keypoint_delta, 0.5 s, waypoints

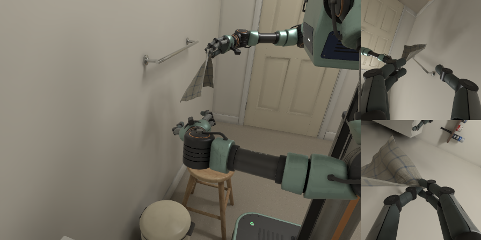R 128 191 1016, -72 13 -68, 21 -89 -40, 0, tips 0 -7 146, 12 3 148, -12 -1 146. L 44 344 650, 0 21 98, -94 34 -7, 60, tips 0 39 145, 12 -38 146, -12 -38 146. Camera 1311, 0 47 89, 100 -1 0

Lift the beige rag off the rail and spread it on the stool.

R467490403511494486531500474t500511495i500491495m500494497 L500500500495502499503499499t500501500i500500500m500500500
